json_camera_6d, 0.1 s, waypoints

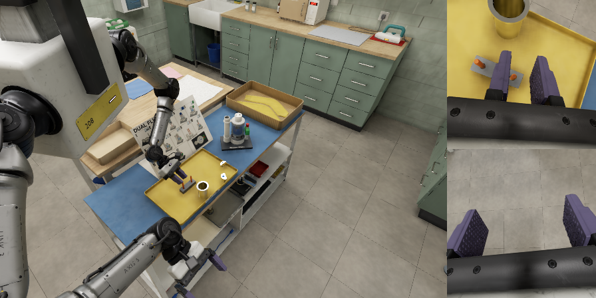R -39 347 632, 67 74 5, -58 56 -59, 94. L -199 142 1163, 70 69 20, -43 62 -65, 26. Base. Camera 1012, 0 -72 -69
{"right": {"position": [-0.039, 0.347, 0.632], "rotation": [0.465, -0.361, -0.809, -0.582, 0.563, -0.586], "gripper": 0.094}, "left": {"position": [-0.199, 0.142, 1.163], "rotation": [0.570, -0.375, -0.731, -0.428, 0.624, -0.653], "gripper": 0.026}, "base": [0.000, 0.000, 0.000]}

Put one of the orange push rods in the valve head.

{"right": {"position": [-0.039, 0.348, 0.632], "rotation": [0.464, -0.363, -0.808, -0.582, 0.562, -0.587], "gripper": 0.094}, "left": {"position": [-0.195, 0.142, 1.165], "rotation": [0.570, -0.375, -0.731, -0.425, 0.627, -0.653], "gripper": 0.026}, "base": [0.000, 0.000, -0.001]}
